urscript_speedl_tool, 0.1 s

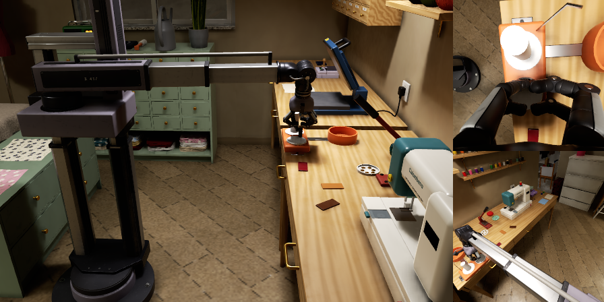R 283 576 1463, 0 97 24, 99 2 -10, 0, tips 0 -5 149, 18 12 109, -18 11 108, -18 -11 108. Camera 1413, -1 42 91, 100 2 0

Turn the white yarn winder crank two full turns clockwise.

speedl(in_tool([-0.067, 0.069, -0.018, 0.00, 0.00, 0.00]), a=5)
rq_move(255)
set_thumb([0.003, 0.010, 0.002])
set_index([0.000, 0.000, 0.000])
set_middle([0.000, 0.000, 0.000])
set_ring([0.000, 0.000, 0.000])
